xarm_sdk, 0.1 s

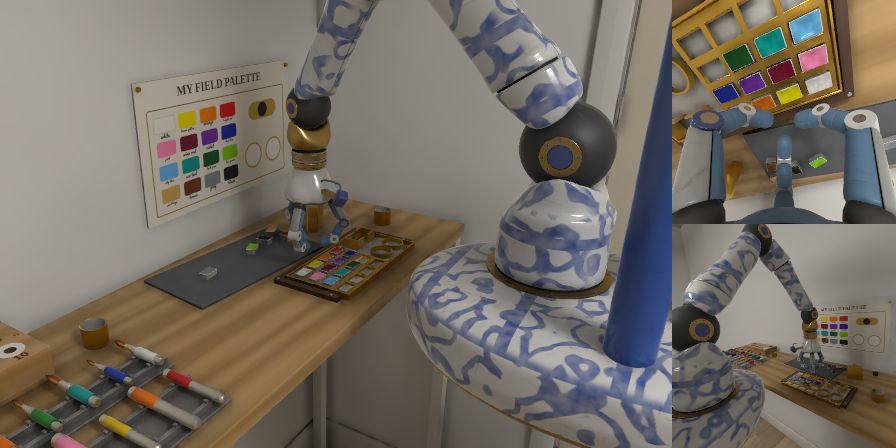R 477 -47 39, -1 0 -100, 78 63 -1, 27, tips 0 -22 133, 18 10 132, -19 11 132. Base. Camera -77 761 474, 49 -79 -37, -85 -53 1
arm.set_servo_cartesian([477.1, -46.7, 39.3, -179.6, -0.2, 128.7])
arm.set_gripper_position(161)
arm.move_thumb(0.0, -21.6, 132.9)
arm.move_index(18.4, 10.5, 132.2)
arm.move_middle(-18.5, 11.1, 132.5)
base.move(0.0, 0.0, 0.0)

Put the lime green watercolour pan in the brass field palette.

arm.set_servo_cartesian([534.1, -35.9, 39.9, -179.9, 0.3, 136.7])
arm.set_gripper_position(159)
arm.move_thumb(0.0, -21.3, 132.2)
arm.move_index(18.6, 10.5, 132.2)
arm.move_middle(-18.1, 11.3, 132.8)
